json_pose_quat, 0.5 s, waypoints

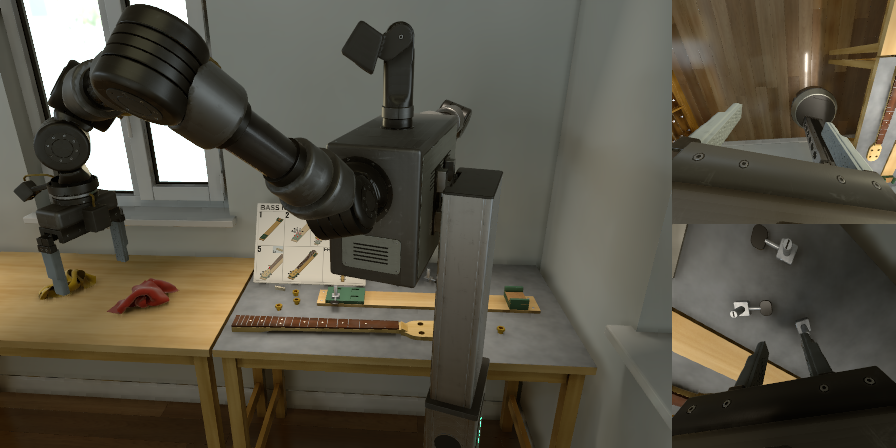R 125 -610 897, 0 0 -100, -42 -91 0, 45. L 417 476 1332, 0 0 -100, 0 -100 0, 110. Base. Camera -228 969 1692, 37 -85 -38, -92 -39 -2
{"right": {"position": [0.125, -0.610, 0.897], "rotation": [0.001, -0.977, 0.213, 0.001], "gripper": 0.045}, "left": {"position": [0.417, 0.476, 1.332], "rotation": [0.000, 1.000, 0.000, 0.000], "gripper": 0.110}, "base": [0.000, 0.000, 0.000]}

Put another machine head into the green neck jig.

{"right": {"position": [0.099, -0.637, 0.877], "rotation": [0.002, -0.986, 0.167, 0.000]}, "left": {"position": [0.418, 0.476, 1.332]}}
